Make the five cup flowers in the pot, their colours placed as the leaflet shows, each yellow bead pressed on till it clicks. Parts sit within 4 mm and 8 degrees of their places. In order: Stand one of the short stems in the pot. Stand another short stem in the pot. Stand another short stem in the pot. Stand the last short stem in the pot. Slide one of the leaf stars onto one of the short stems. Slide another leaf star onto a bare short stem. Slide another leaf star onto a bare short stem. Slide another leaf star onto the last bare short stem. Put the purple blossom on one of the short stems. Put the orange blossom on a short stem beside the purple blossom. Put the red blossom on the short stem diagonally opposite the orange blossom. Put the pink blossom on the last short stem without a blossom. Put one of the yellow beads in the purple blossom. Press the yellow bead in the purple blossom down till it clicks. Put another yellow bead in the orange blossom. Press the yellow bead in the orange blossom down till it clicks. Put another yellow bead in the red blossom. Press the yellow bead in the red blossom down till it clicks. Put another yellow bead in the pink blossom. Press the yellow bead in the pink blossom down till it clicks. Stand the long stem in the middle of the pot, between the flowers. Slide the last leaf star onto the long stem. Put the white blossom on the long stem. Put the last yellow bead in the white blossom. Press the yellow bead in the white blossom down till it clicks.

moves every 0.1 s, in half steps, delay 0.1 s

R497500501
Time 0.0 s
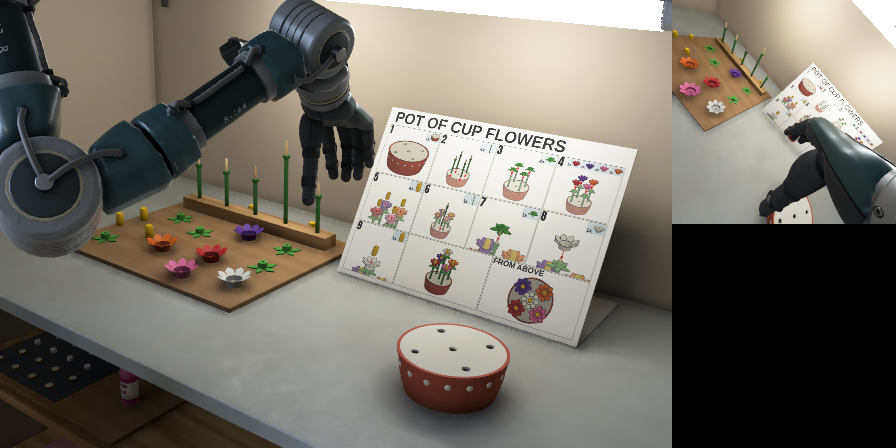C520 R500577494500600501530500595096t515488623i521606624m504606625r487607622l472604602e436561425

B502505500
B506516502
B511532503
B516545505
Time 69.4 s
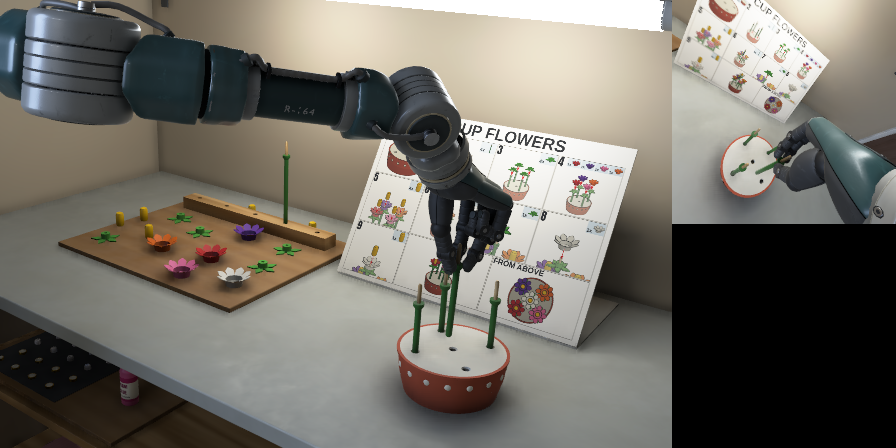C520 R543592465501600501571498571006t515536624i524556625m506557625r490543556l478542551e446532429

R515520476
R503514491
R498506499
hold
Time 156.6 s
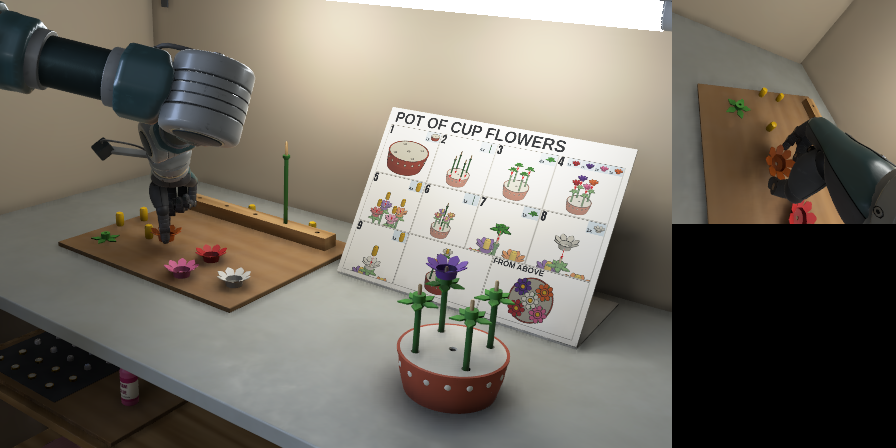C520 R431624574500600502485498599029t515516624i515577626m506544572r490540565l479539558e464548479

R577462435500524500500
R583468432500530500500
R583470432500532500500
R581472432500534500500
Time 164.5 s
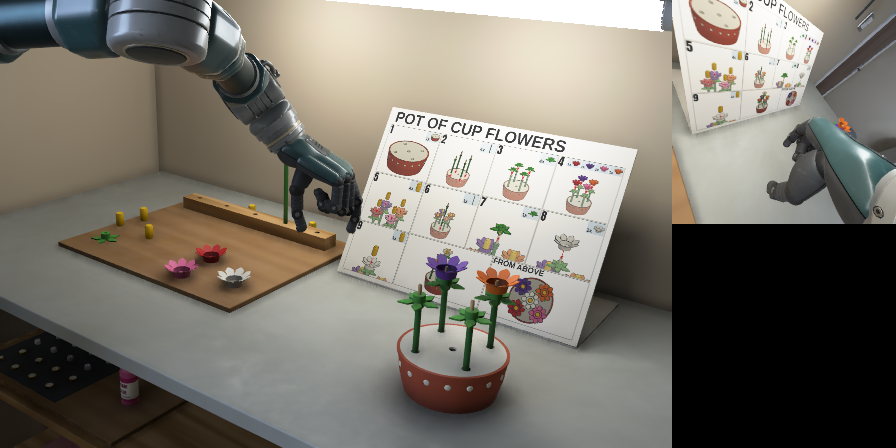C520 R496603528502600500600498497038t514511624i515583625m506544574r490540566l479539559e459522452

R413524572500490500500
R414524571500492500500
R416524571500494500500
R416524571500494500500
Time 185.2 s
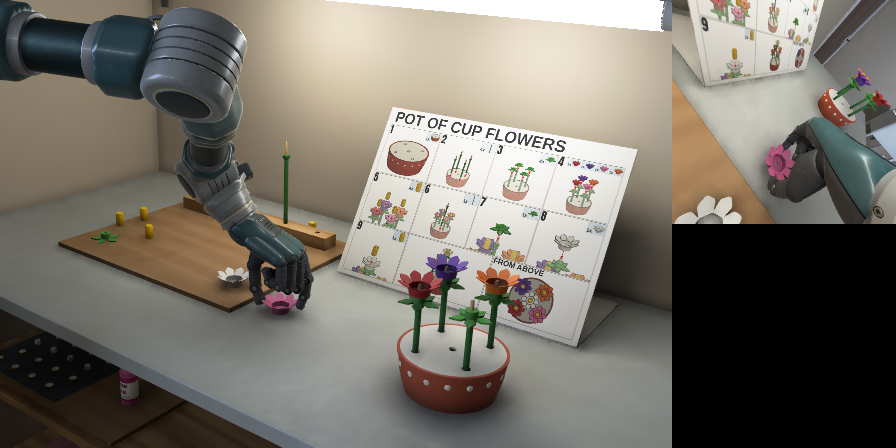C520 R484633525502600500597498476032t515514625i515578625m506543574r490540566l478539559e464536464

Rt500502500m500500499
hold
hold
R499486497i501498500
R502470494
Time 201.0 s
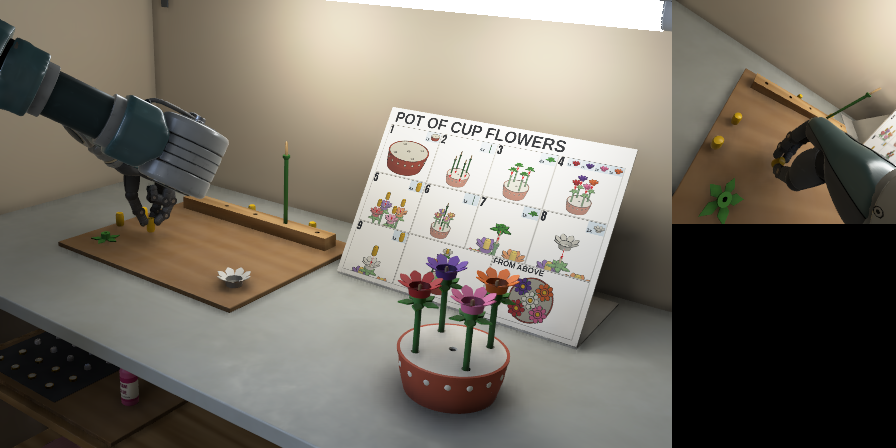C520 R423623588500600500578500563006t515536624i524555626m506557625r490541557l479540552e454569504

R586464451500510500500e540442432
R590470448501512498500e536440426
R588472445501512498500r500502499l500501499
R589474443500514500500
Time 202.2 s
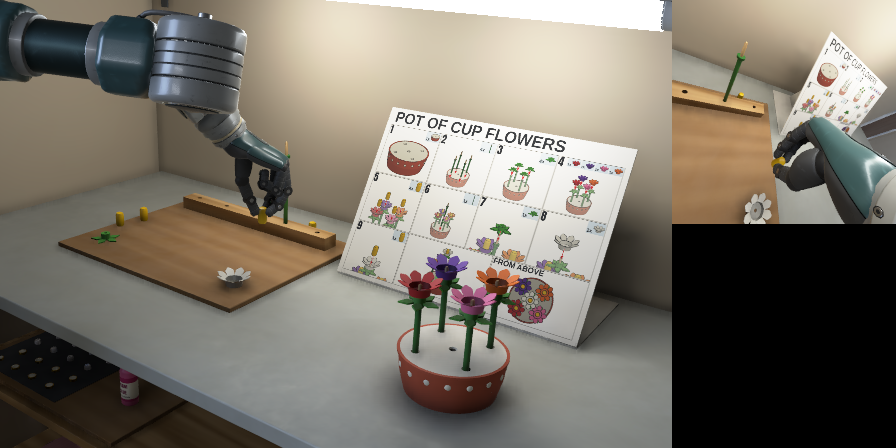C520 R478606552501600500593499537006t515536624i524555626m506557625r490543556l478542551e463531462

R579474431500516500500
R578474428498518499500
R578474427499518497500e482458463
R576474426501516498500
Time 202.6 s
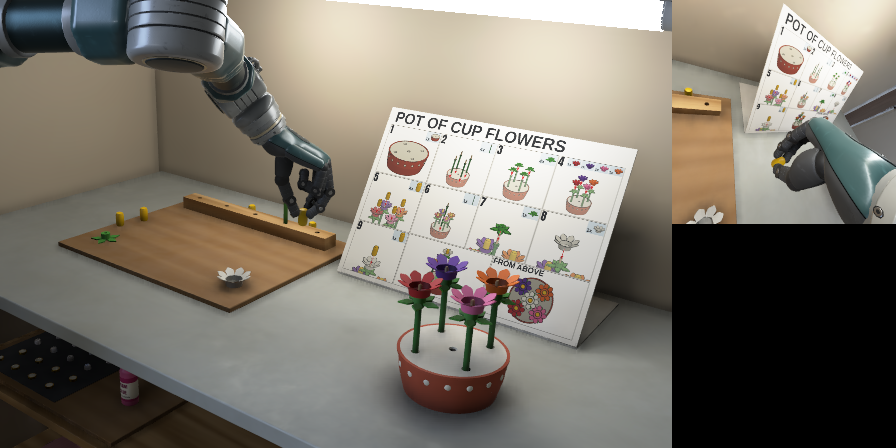C520 R493601540501600500596499527006t515536624i524555626m506557625r490543556l478542551e461522455

R575474425501516498500
R573474423500516500500
R572476422500516500500
R572476422501516498500
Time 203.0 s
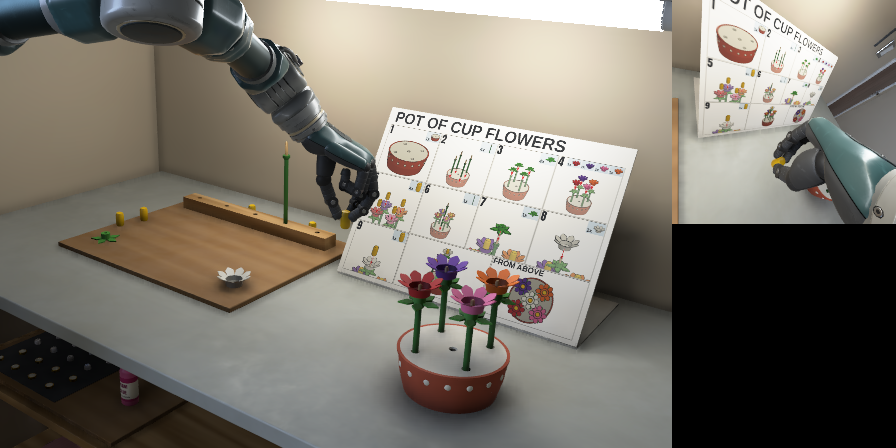C520 R511596522501600500599499514006t515536624i524555626m506557625r490543556l478542551e455512447

R568476421501516498500
R567476418498514499500
R565476415498512499500
R563480417501512498500t503514496i498492497m499492496
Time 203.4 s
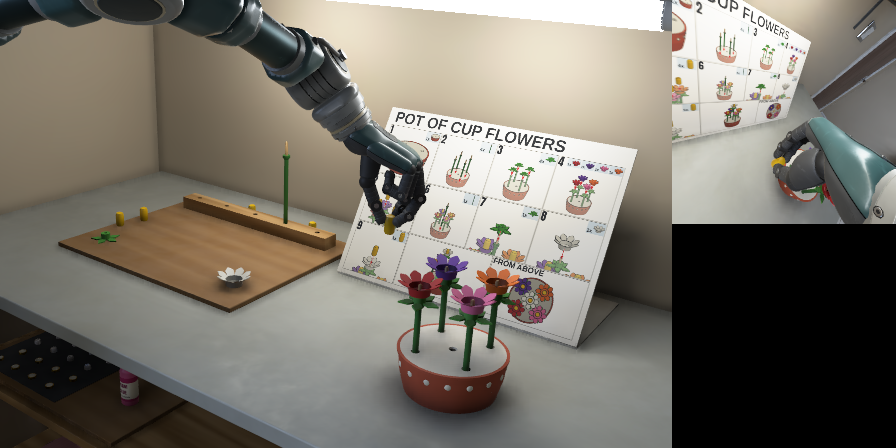C520 R526591505502600500600498503006t515536624i524555626m506557625r490543556l478542551e452507444

R558486419501510498500
R548496428500508500500
R537506441500506500500
R521512465
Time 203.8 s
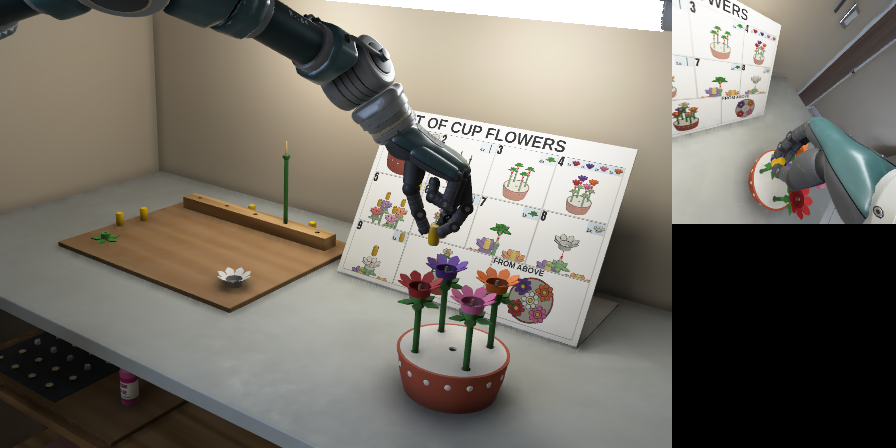C520 R538589489502600500600498496006t516535624i524555626m506557625r490543556l478542551e451507443

R508514484
R500510496
R496504499
hold
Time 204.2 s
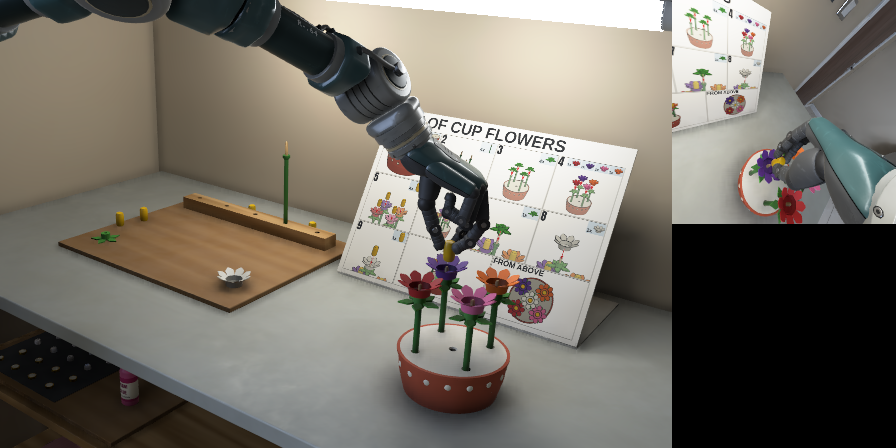C520 R540592486502600500600498496006t516535624i524555626m506557625r490543556l478542551e452507443

hold
hold
R499502502501500503500
R499506502504500506500
R499508504504500506500
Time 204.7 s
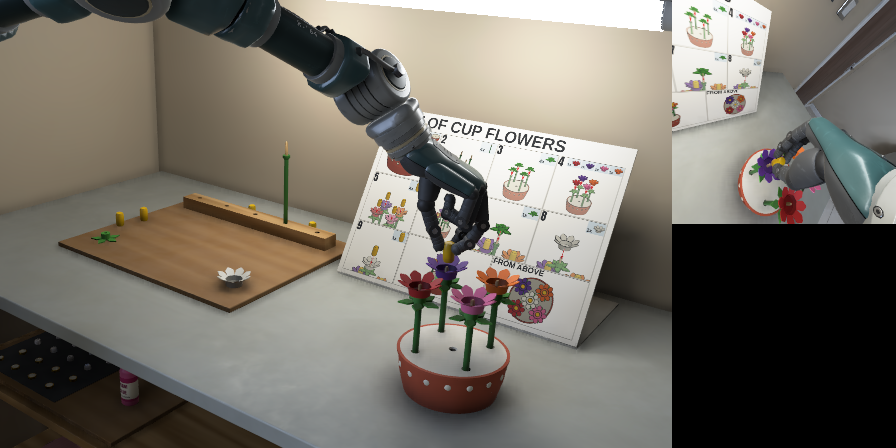C520 R540592486501600500600499496006t516535625i524555626m506557625r490543556l478542551e452508443

R497508501
R496508500
R496508500t501514495m500493497
R496508500
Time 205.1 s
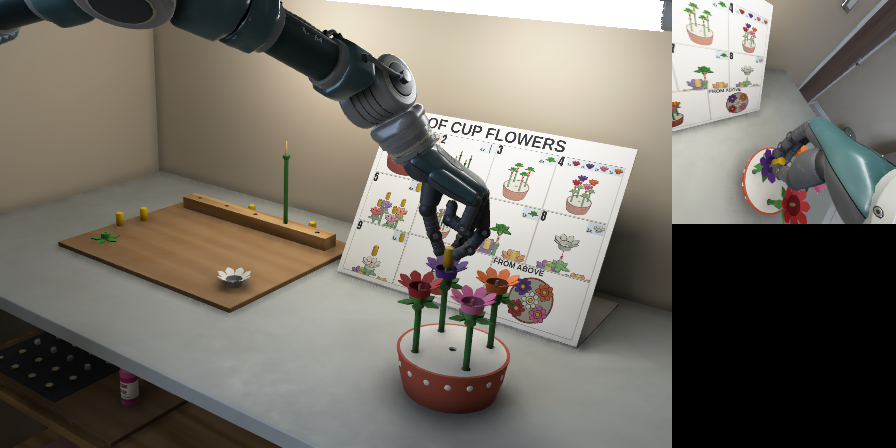C520 R540594486499600502600501496006t516535625i524555626m506557625r490543556l478542551e453509444

R497508501
R497508501
R497506501t501511497i499494498m500495498
Rt500504499i500498499m500498499
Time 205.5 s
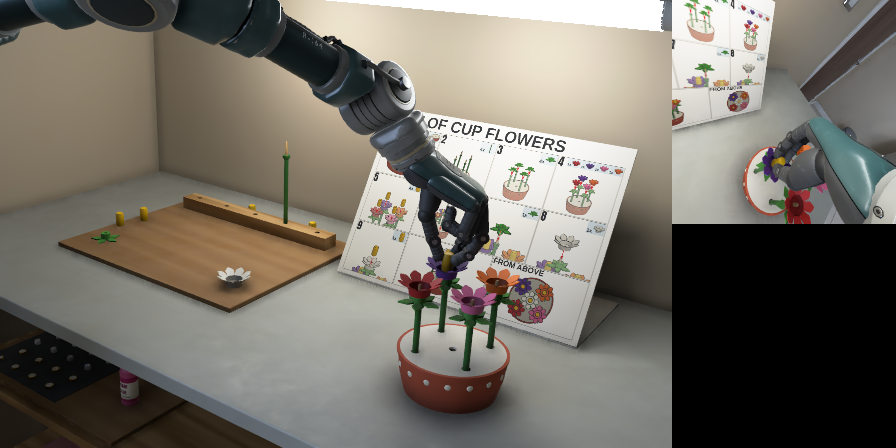C520 R540596486499600502600501496006t515536624i524555626m506557625r490543556l478542551e453510444

Rt500499500i500501500m500501500
Rt500499500i500502500
Rt500498500i499502500m500502500
Rt500498500i500502500m500503500
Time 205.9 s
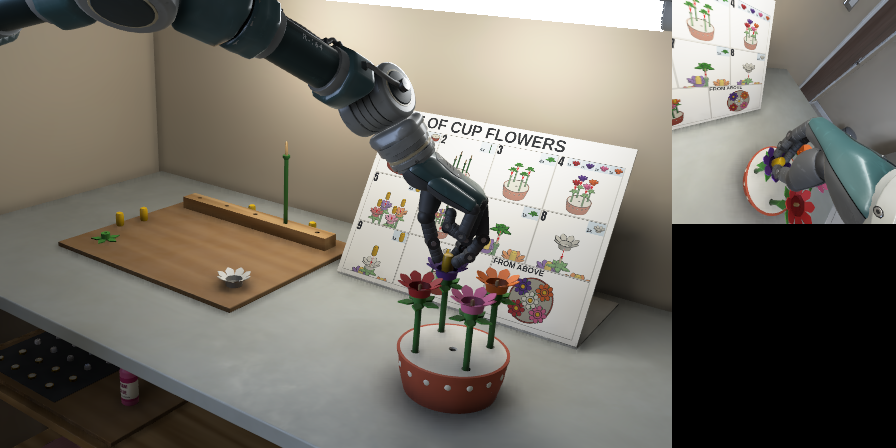C520 R540596486499600502600501496009t515533625i524557626m506558625r490543556l478542551e453510444

Rt500495500i500507500m500506500r500499501l500499501
Rr500499502
Rt500498500r500498506l500499504
Rr500499504l501499503
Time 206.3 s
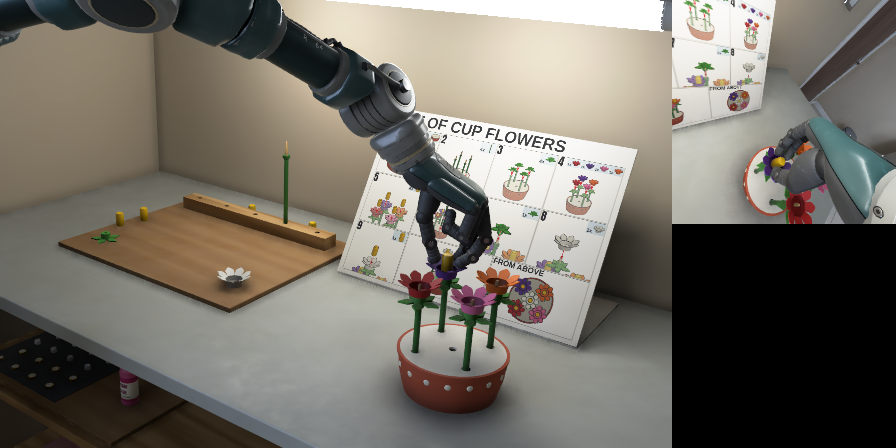C520 R540597486499600502600501496020t515529625i524563626m506564625r490542557l478541551e453510444

Rl501499506
Rm501500500r500498503
Rr500498504l500499504
Rl500500502
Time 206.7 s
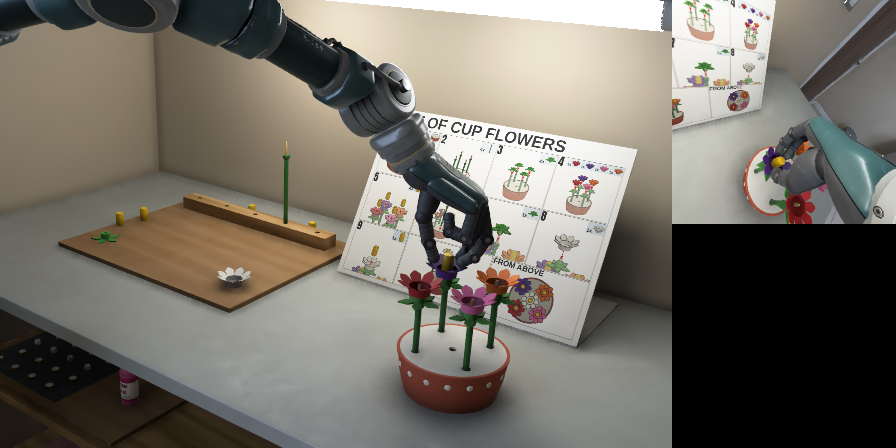C520 R540596486499600502600501496020t515529625i524564626m506564625r490541561l479540557e453510444

Rr500500502
Rr500501501l501500501
Rr500501501
Rr500501501
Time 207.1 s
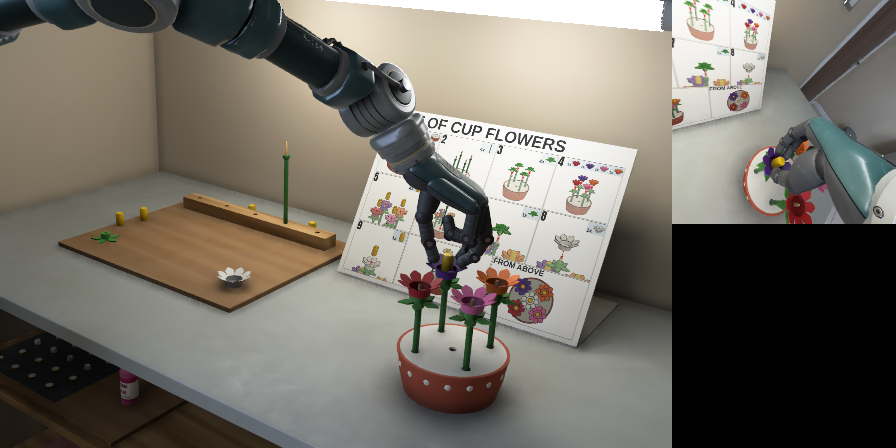C520 R540596486499600502600501496020t515529625i524564626m507564625r490540565l479539559e453510444

hold
R496496500
R496492500
R496488500
R498488499
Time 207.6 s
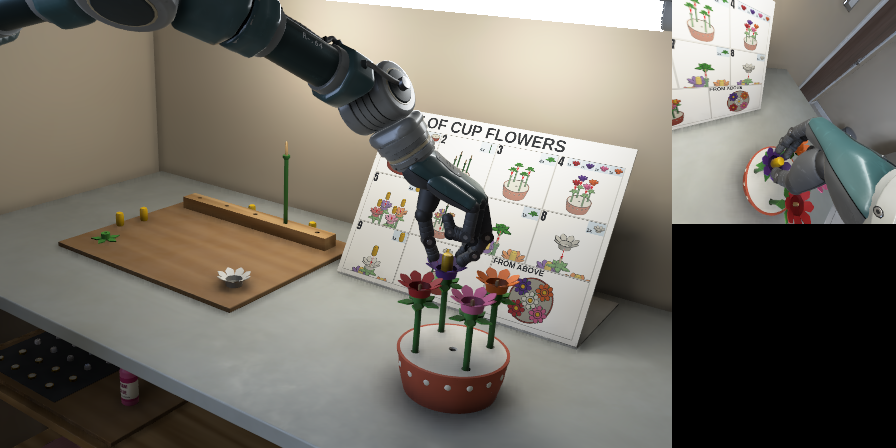C520 R540596486499600502600501496020t515529625i524564626m507564625r490540566l479539560e453509444

R498488499
R497488501t500504500i500496500m500497500
R495490502t500506500i500494500m500495500
R496490500i500494500m500495500
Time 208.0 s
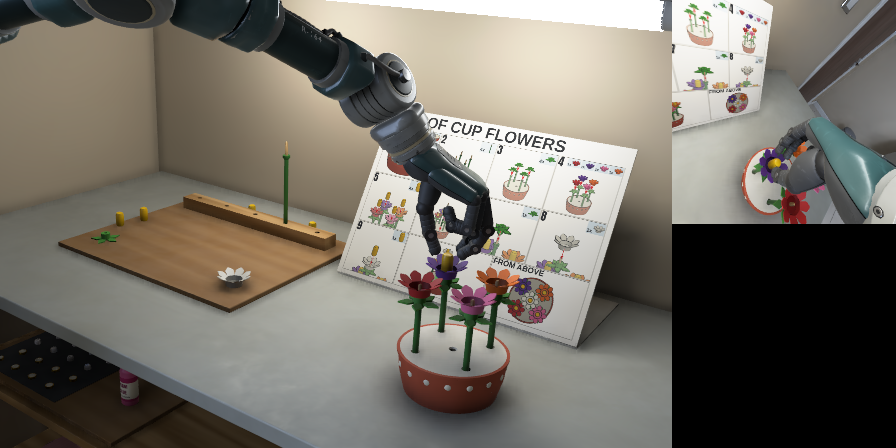C520 R540593486499600502600501496017t515531625i524563626m507563625r490540566l479539560e453509444

Rt500506500i500493500m500495500
Rt500505500i500494500m500495500
R497504501t500505500i500493500m500495500
R497508501t500506500m500495500
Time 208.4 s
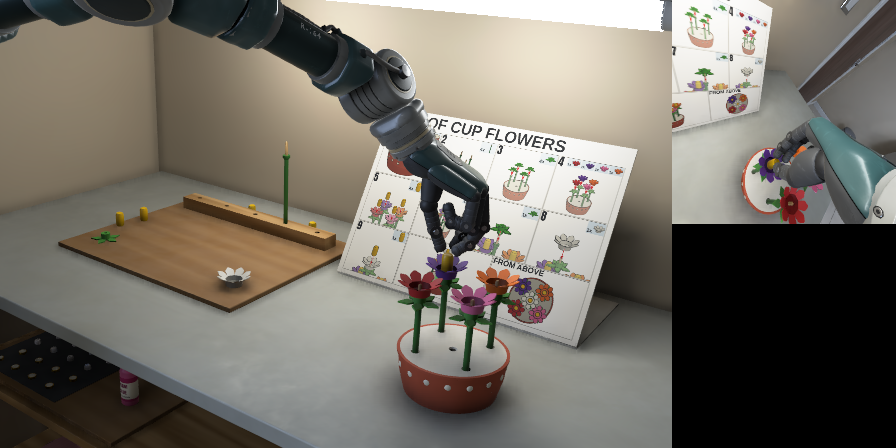C520 R540592486499600502600501496003t515538625i524555626m507557625r490540566l479539560e452508443

R497510501i500496499m500495500
R498512499t500506498i499496498m499497499
R496516500t500508497i499496498m499497498r500500498l500500498
R496520500499500502500r500500497
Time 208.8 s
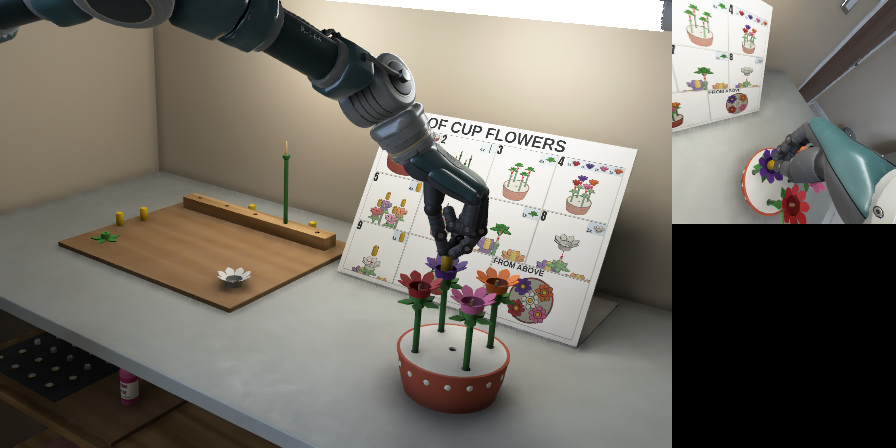C520 R540594486500600502600501496000t515541625i524550625m506554625r490540566l479539559e453509444

R497522503i499497499l500500497
R497526503r500500497
R495530502
R499502502500500500500r500501498l500501498
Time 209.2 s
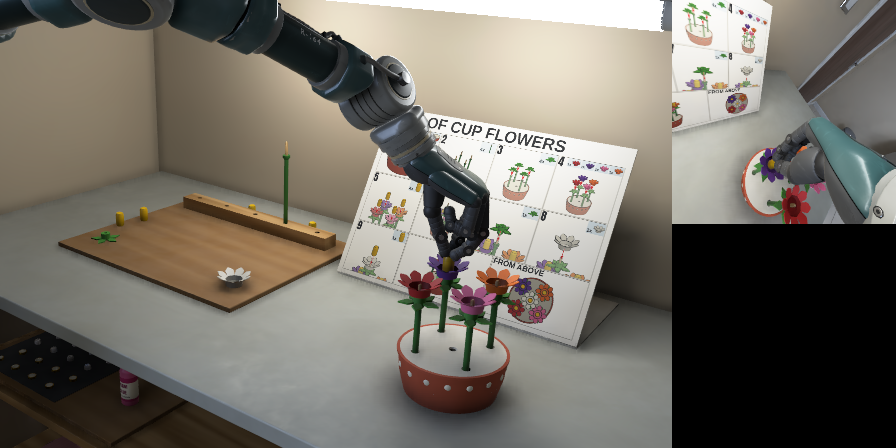C520 R541594486500600502600500495000t515542624i524550625m506554625r490540562l479539556e453510444

hold
hold
R495502502
hold
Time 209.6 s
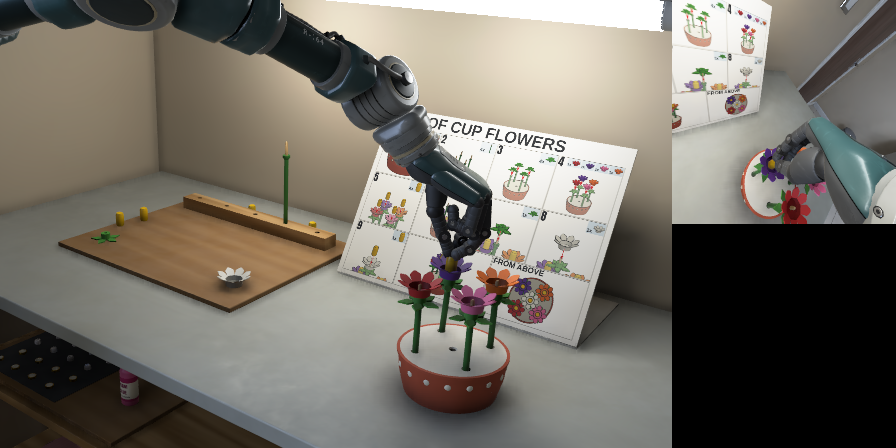C520 R541594486500600502600500495000t515543624i524550625m506552624r490541561l479540555e453509444

Rt501507497m500498499
Rt501508497i499496499r500501499l500500499
R494492504t501504498i499499499m500501499r499500500l501500500
R492480510t500493500i501508500m500508501r500500502l500500502
R479476533500498500500t500484501i501515500m500514501l500500502
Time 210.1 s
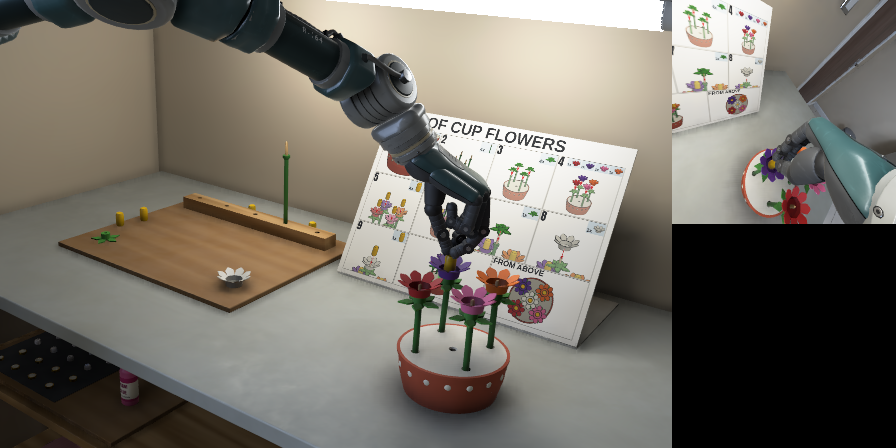C520 R541592487500600502600501495000t515542623i524552625m506554624r490541561l479540555e453509444

R462478563500494500500t500483501m500514502r500500502
R447490585500492500500i499512500r500500502l500500502
R440502593498492499500i499506500m500504500
R437510596500490500500i499503500r500500502
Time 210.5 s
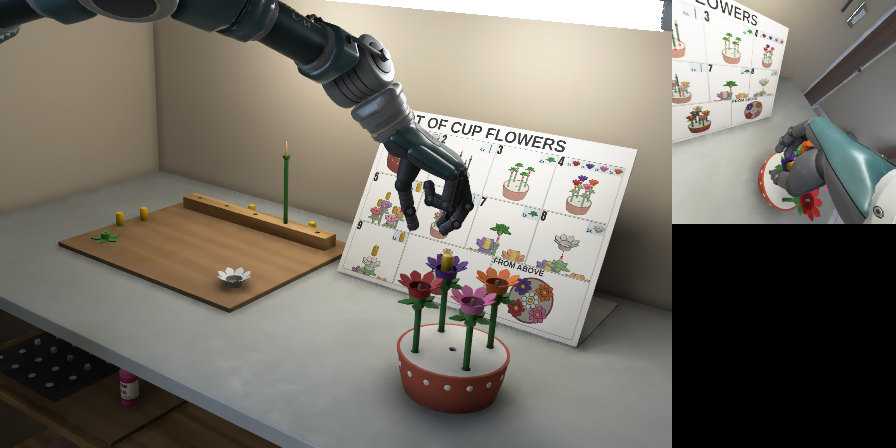C520 R532590502500600502600500500027t515526624i524568625m506568626r490541564l478540558e453508445

R433512595500488500500r500500502l500500501
R429514593500488500500
R428516591500486500500r500499501l500499501
R426516590500486500500r500499501
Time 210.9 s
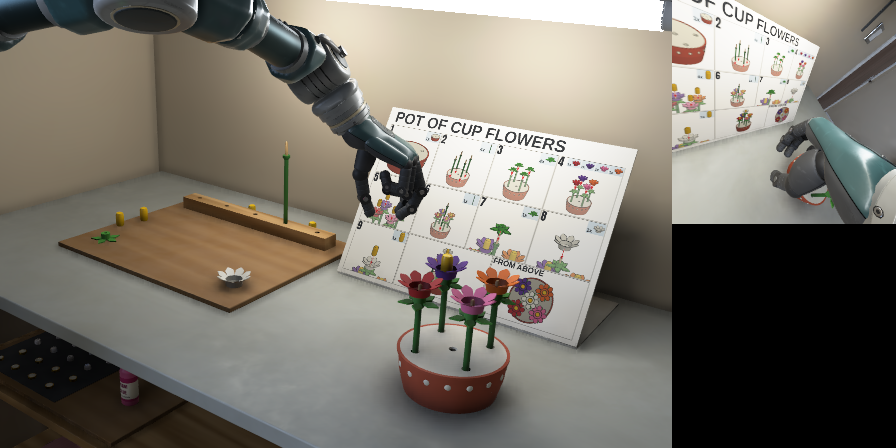C520 R518593522500600502600500509028t515525624i524568625m506568625r490541566l478540559e457513449

R425516587500486500500l501499501
R422516584500486500500
R421516582500484500500
R420516583500484500500
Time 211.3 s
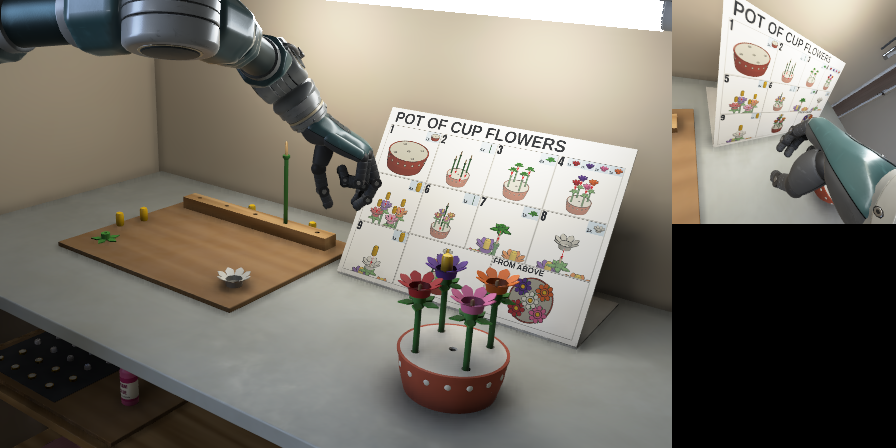C520 R502597540500600501598500519028t515525624i524568625m506568625r490540566l479539560e461522456

R420516583500484500500
R419516581500484500500
R418516578500484500500
R416516578500484500500
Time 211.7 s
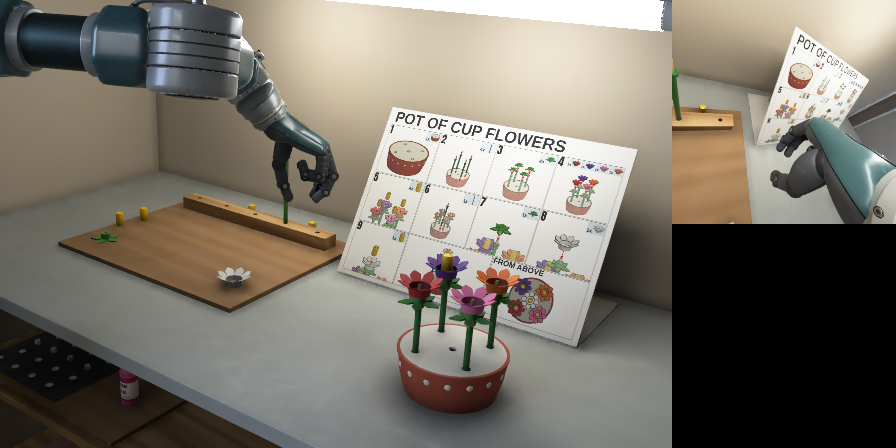C520 R488600555500600501596500529028t515525624i524568625m506568625r490540566l479539560e464532463

R414516577500484500500
R414516577500484500500e499560572
R414516577500484500500e494556573
R413514574500484500500
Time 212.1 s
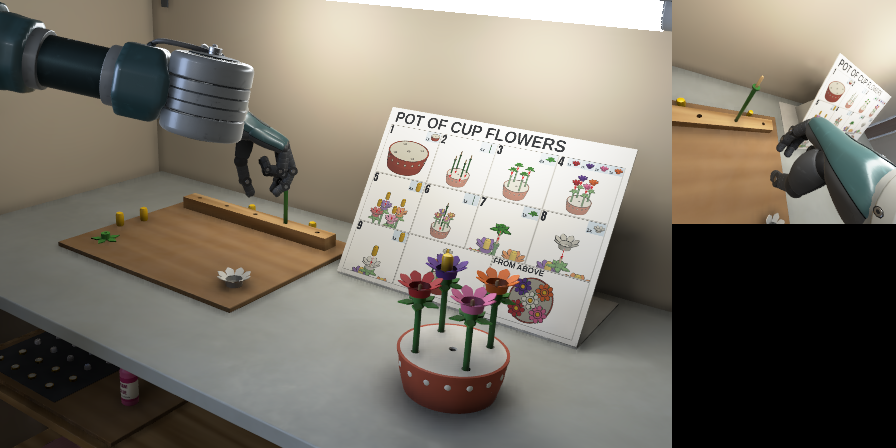C520 R468604574500600501591500541028t515525624i524568625m506568625r490540566l479539560e464549481

R412516572500484500500
R410516571500484500500
R410516571500484500500
R409516569500486500500
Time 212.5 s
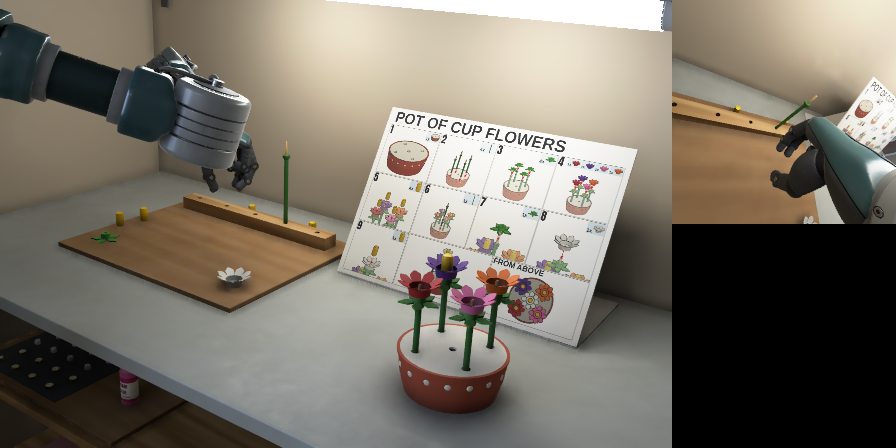C520 R450607589499600500586500552028t515525624i524568625m506568625r490540566l479539560e459561498

R407516566500488500500e463538582
R404516565500488500500e460532579
R402518562500488500500e456530578
R402520558501490498500e451530574
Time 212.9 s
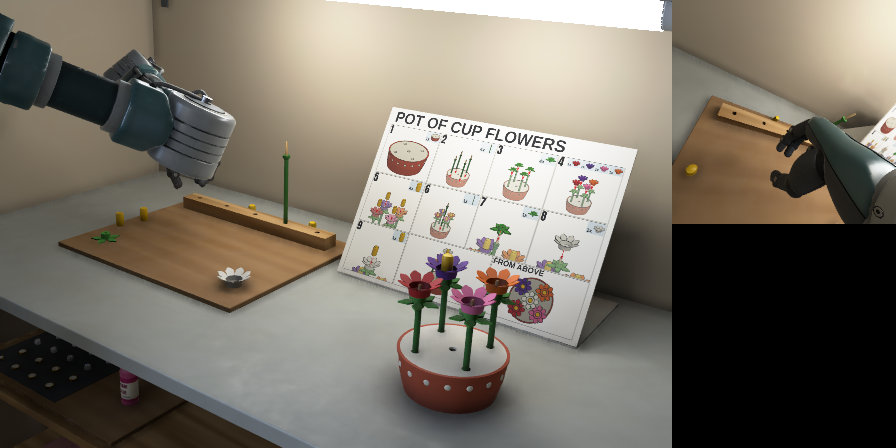C520 R431611603500600499581501559028t515525624i524568625m506568625r490540566l479539560e451568515

R404522552501490498500e447528568
R416526543500492500500e450524554
R432532533e457522542
R456530520502498501500e472516524
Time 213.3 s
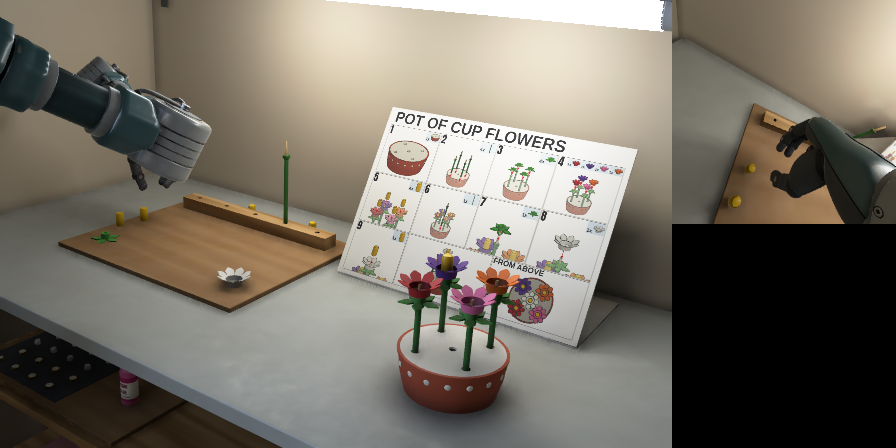C520 R415615612500600499578501563028t515525624i524568625m506568625r490540566l479539560e443572525

R476524508
R491514501
hold
hold
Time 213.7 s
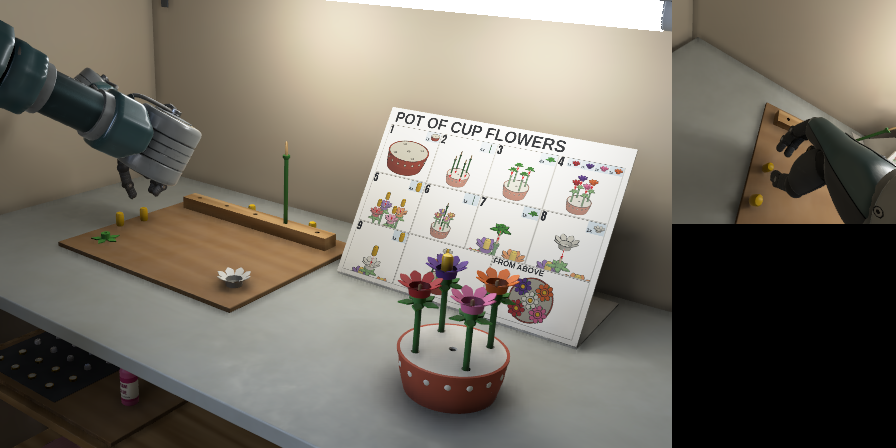C520 R411620614500600500577500564028t515525624i524568625m506568625r490540566l479539560e438575528

hold
R496510499
R495522496
R493534495
R494534498
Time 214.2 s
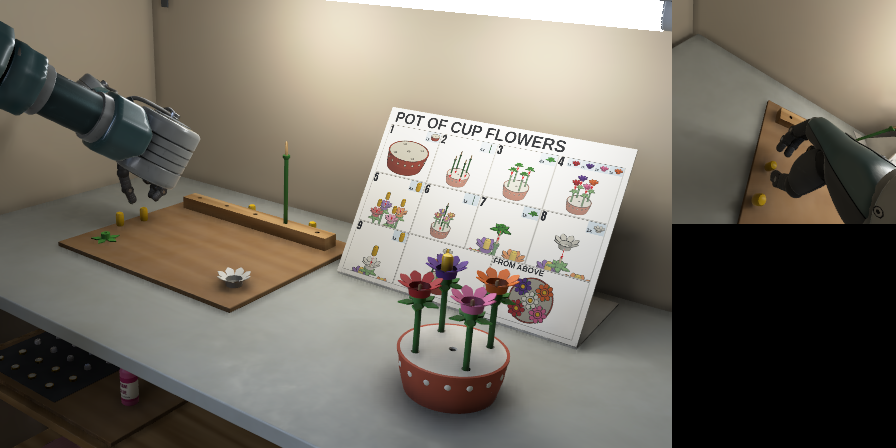C520 R410624614500600500577500564028t515525624i524568625m506568625r490540566l479539560e438577528

R496528499
R498516499
R498506499
hold
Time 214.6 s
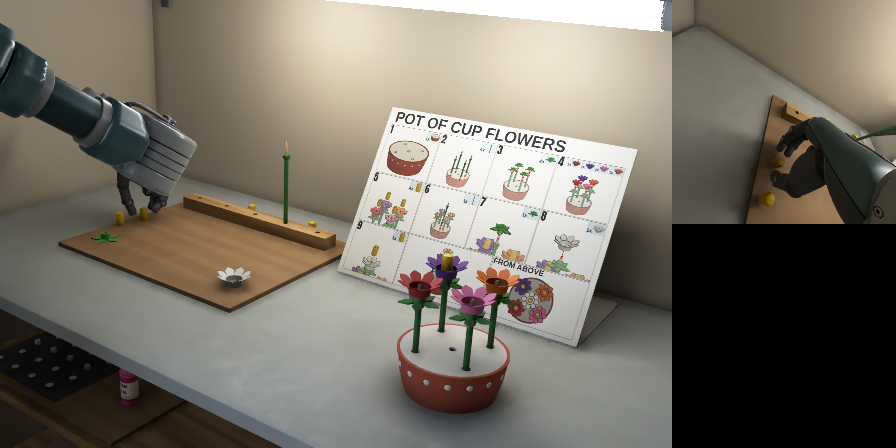C520 R410628614500600500577500564028t515525624i524568625m506568625r490540566l479539560e437578527

hold
Rt500505500i500495500m500495500
hold
Rt500505500i500495500
Rt500505500i500495500m500495500
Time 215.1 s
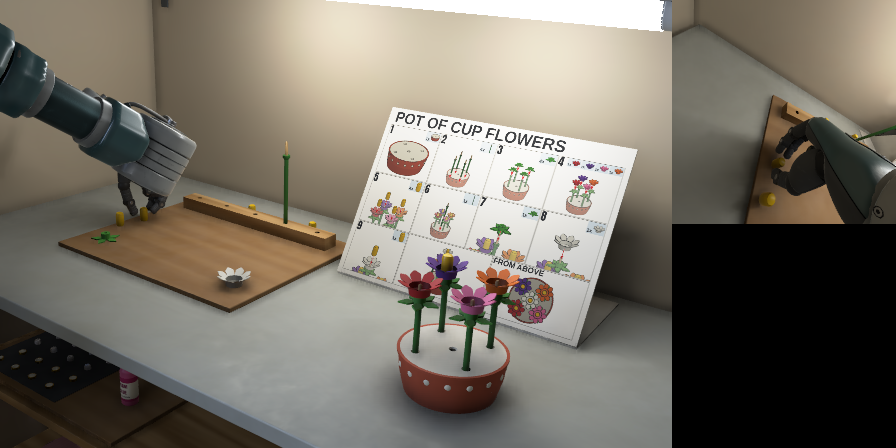C520 R410628614500600500577500564019t515530624i524564625m506564625r490540566l479539560e437578527

Rt500504500i500495500m500495500
Rt500504500i500495500
Rt500505500i500495500m500495500
Rt500505500i500495500m500495500
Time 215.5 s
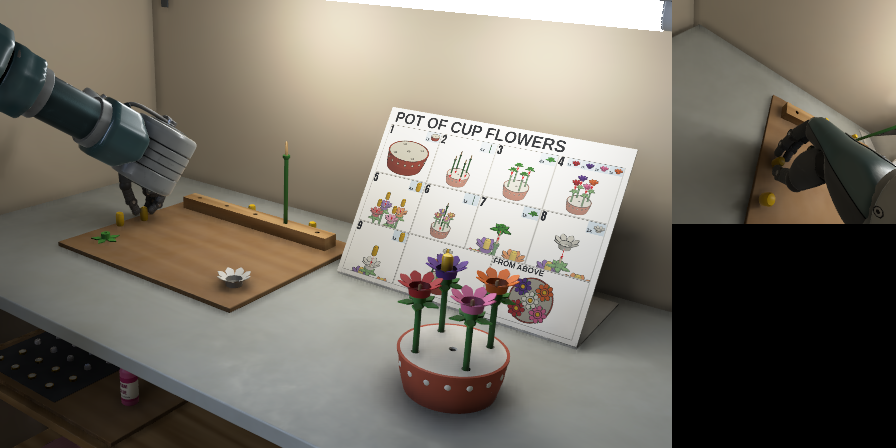C520 R410628614500600500577500564010t515534625i524558626m506559625r490540566l479539560e437578527

Rt500500499i500494500m501500500
Rt500505498i499498499m500498499
R496500499t501511496i499497498m500496497r500500498l500500498
Rt502515496i499497498m500494497r500500497
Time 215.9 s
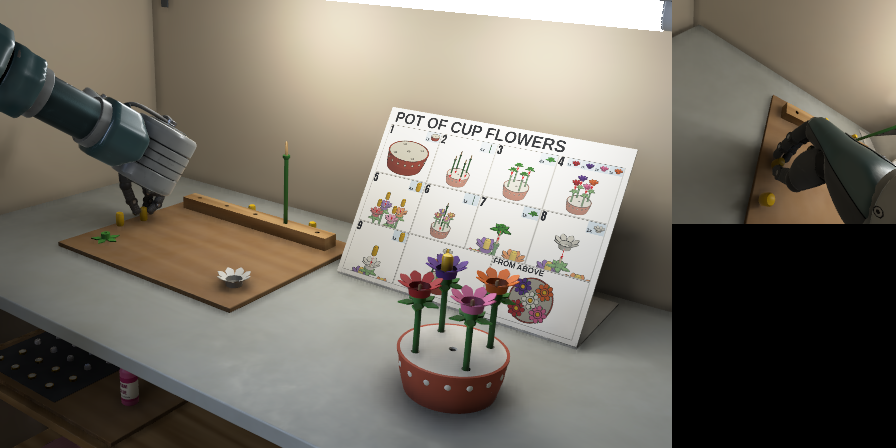C520 R410628614500600500577500564008t515535624i524556626m506558626r490540566l479539559e437578527

Rt501511497m500495497l501500497
Rr500500497
Ri498495498r500500497l501501497
Rm499494498r500500497
